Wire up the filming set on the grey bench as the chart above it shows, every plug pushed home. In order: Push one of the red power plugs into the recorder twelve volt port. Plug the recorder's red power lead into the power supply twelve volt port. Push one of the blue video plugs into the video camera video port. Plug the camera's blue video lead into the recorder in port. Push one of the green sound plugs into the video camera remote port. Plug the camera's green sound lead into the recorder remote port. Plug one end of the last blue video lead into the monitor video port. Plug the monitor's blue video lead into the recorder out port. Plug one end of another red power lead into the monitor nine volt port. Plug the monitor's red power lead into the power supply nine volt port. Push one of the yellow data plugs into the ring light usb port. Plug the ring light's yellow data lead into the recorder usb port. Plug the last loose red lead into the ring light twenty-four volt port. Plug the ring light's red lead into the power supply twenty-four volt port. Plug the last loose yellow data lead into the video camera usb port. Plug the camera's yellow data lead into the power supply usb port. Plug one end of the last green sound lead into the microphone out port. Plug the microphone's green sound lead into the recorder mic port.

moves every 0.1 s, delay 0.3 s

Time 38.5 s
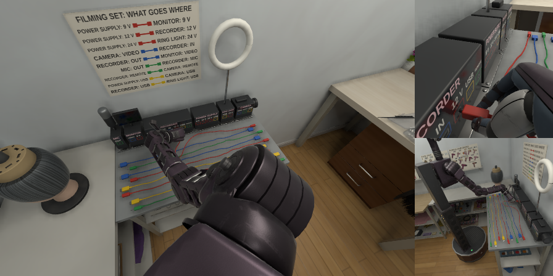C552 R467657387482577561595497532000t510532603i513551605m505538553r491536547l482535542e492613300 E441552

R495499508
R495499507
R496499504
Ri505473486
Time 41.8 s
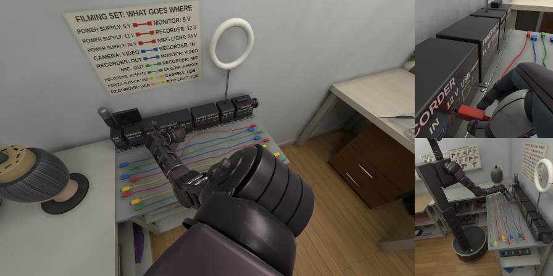C552 R468657385481577561594497533005t513527604i513554605m505537555r492535549l482534544e494614297 E441552

Rt501510497i502491497m500500497r500500497l500500498
R500499500t501512496i502489496l501500498
R500499501m500500497r500500497
R500499501m500500497l501500498
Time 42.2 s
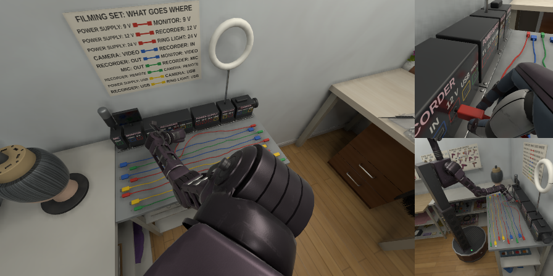C552 R468656385481577561594497533002t513529604i513551605m505537562r492534555l482533550e494615297 E441552

Rr500500498
Rm500500497r500500498l500500498
hold
Rm500500498r500500498l500500498
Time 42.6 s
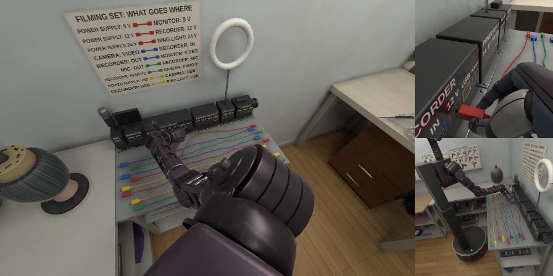C552 R468656385481577561594497533001t512530604i514551605m505537558r492534552l483533547e494614297 E441552

R499500501t503518493i503482493m500501498r500501498
R499500502t504526487i504474487l500501498
R498500503t504526487i504474487r500501499
R496499504i503473486m500500499r500501499
R496499504t506525488l500501499
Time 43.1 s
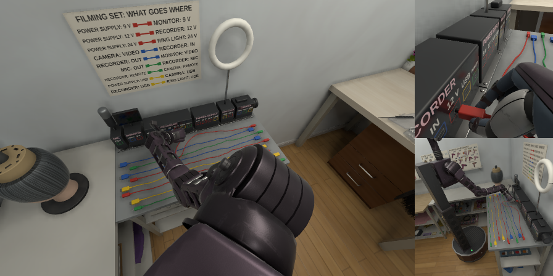C552 R468657386481577561595497533000t512531604i516551605m505537554r492534549l482533545e494614297 E441552

Rr500501499
hold
hold
R496499504
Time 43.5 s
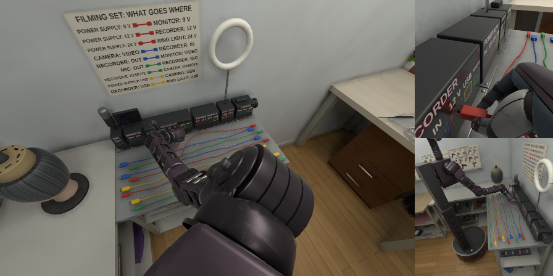C552 R467657386482577561595497532000t510532603i513551605m505538553r492535548l482534543e493614299 E441552

hold
R496499505
R495499506
R495499506t508525488
R495499506
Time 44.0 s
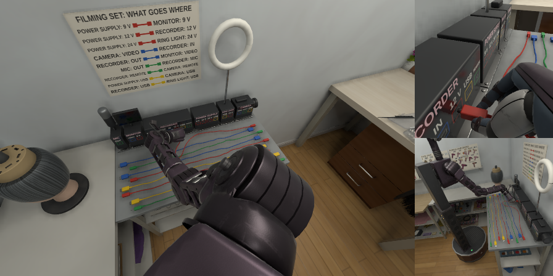C552 R467657387482577561595497532000t510532603i513551605m505538553r492536547l482535543e493613299 E441552

R495499507
R495498508
R494498509t510525488
R496500506
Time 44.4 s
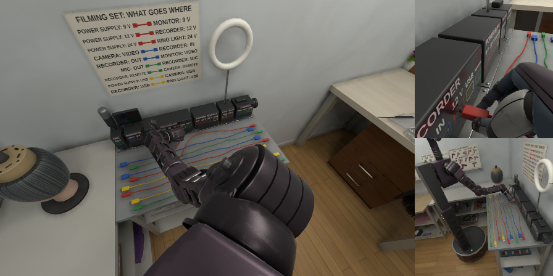C552 R467657387482577561595497532000t509532603i513551605m505538553r492536547l482535543e492613300 E441552

hold
hold
R496499505
hold
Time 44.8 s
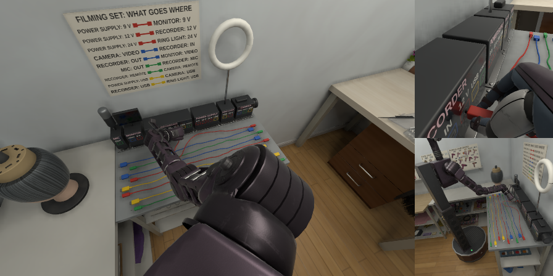C552 R466657388482577561595497532000t512532604i513551605m505538553r492536547l482535543e491612301 E441552

hold
R496499506
hold
R496499507
R496500508
R496500508
hold
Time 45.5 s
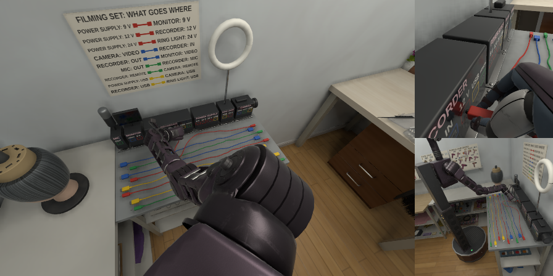C552 R466657389482577561595497532000t511532604i513551605m505538553r492536547l482535543e491612302 E441552

R498498504
hold
hold
hold
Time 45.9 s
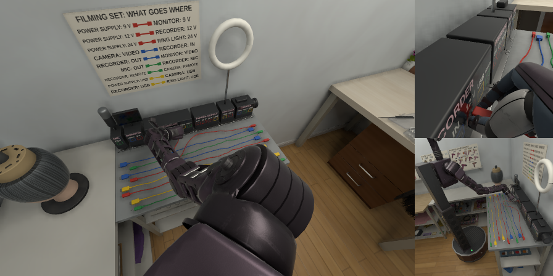C552 R465657390481577561595497532000t514532604i513551605m505538553r492536547l482535543e491611303 E441552

R499499501t504522490i504477490
R499500500t503516494i503483494
R499500500t501505498i501494498
Rt499499500i499501500
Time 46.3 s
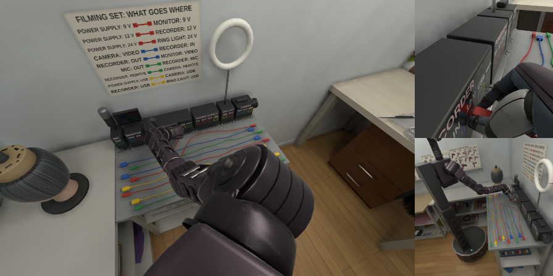C552 R465657390481577561595497532000t514532604i513551605m505538553r492536547l482535543e491610303 E441552

Rt500497500i500503500
Rt500496500i500503500
hold
R500499499
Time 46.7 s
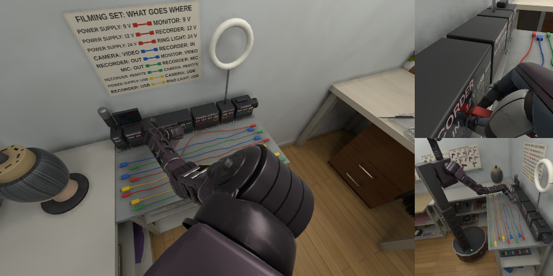C552 R465657390481577561594497533003t514530604i513553605m505538553r492536547l482535543e491611302 E441552

Ri500498499
hold
Rt501499500i500499500
Ri500499500
R502499494
R504499490t501499500
R506499487
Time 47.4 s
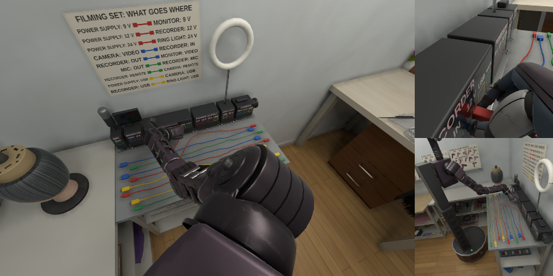C552 R465657390481577561594497533006t513527604i513554605m505538553r492536547l482535543e491611302 E441552

R506499487t500498500m500500502r500500501l500500501
R506499487t499498501i500501501m500500503l500499503
R505499488m500499503r500499505l500499502
R503499492m500499506r500499503l501499504
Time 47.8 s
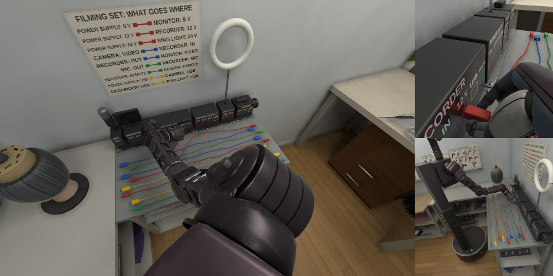C552 R467657387481577561594497533007t514526604i513553605m505538553r492536547l482535543e493613299 E441552

Rt499499500l500500503
Rm500500504r500500502
Rt499505500i500493500m500500503r500499504l500499503
hold
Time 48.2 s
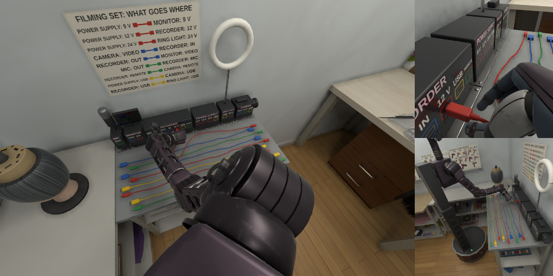C552 R469657383481577561594497533009t514524605i513555606m505537556r492535550l482534545e495616294 E441552

Rt500505500i501493500
Rt500505500i501493499
Rt500505500i501494499
Rt500502500
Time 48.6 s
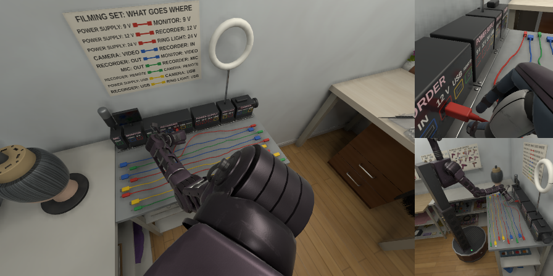C552 R469657382481577561594497533004t513527605i513550606m505536562r492534555l482533550e495616294 E441552

Rt501507498i501492498l501500499
Rt501513495i502486495m500500498r500500498l501500498
Rt502517494i503482493m500500497
Rt502517494r500500497l501500498
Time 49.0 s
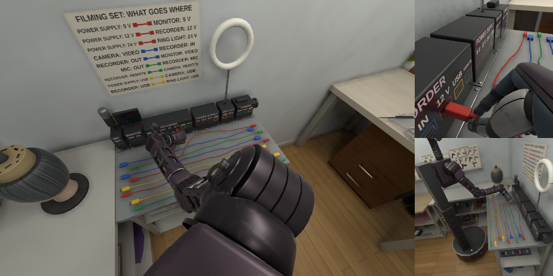C552 R469657382481577561594497533000t512530605i514546606m505536562r492534555l482533550e495616294 E441552

Rm500500497l501500498
Ri503483493m500500497r500500498
Rr500500498l500500498
R499499501m500500497r500500498l500500498
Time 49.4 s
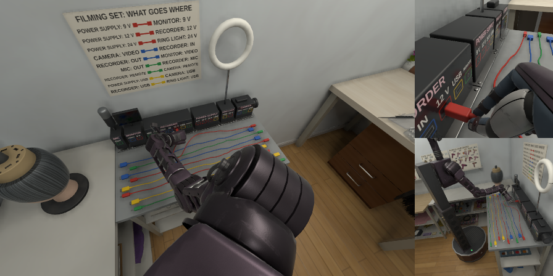C552 R469657382481577561594497533000t513530605i514543606m505536559r492533553l483533548e495616294 E441552

R498498502
R498498504t502518494m500500497r500500498l500500498
R497499506
R497499507
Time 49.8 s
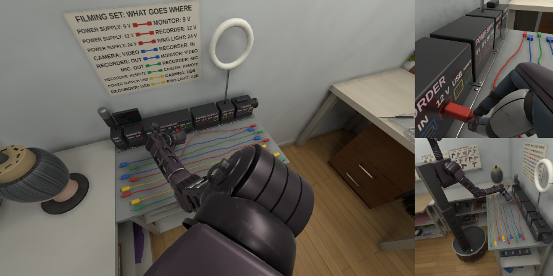C552 R469657383481577561594497533000t512530605i514543605m505536556r492533550l483533545e495616294 E441552

R496499507m500501499r499501499l500501499
R496500508
R495500509
hold
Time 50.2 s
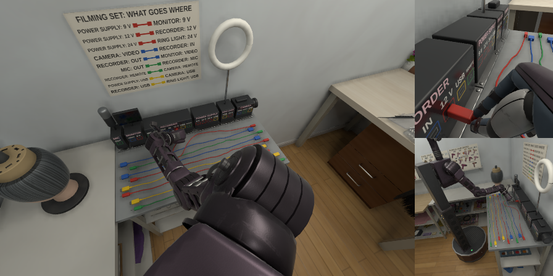C552 R468656384481577561595497532000t509530605i514543605m505536553r492533549l482533544e494615296 E441552

Rm500501500r500501499l500501500
hold
hold
R496501505
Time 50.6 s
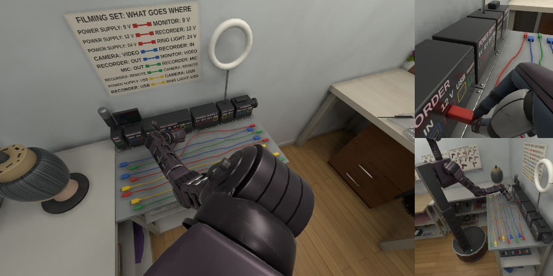C552 R468656385482577561595497532000t508531605i514543605m505537553r491534548l482534543e493615298 E441552

R497500502
R498500500
R499500498r500501500l500501500
R499500498t505512496i502489496m500499502r500500501l500500501
Rt504503498i500501499m500498506r500499505l501499504
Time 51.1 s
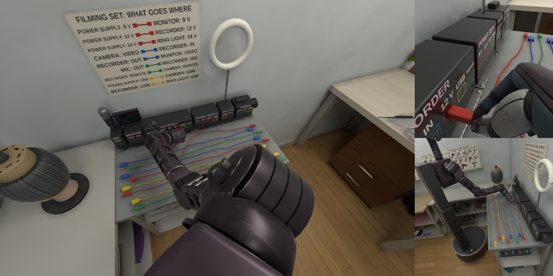C552 R468656384481577561595497532000t509531605i514543605m505538553r492535547l482535543e494615296 E441552

Rt503496500i499509500m500500506l500499503
Rt503495500i499509499m500500507l500499505
Ri499508499m500500502r500500502
Ri499504500m500500502r500500502l501499502
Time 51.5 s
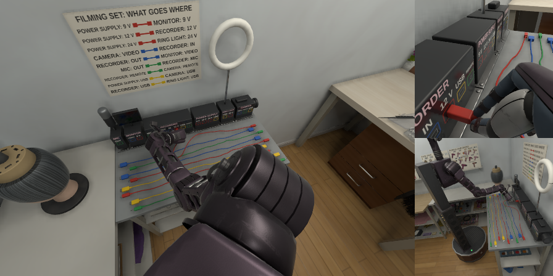C552 R469656383481577561594497533000t511530604i514545606m505536557r492534550l482534546e495616295 E441552

Ri500501501m500500501l500500501
R501499498r500500502l500500501
R501494496i500499500m500500501l500500501
R502488493
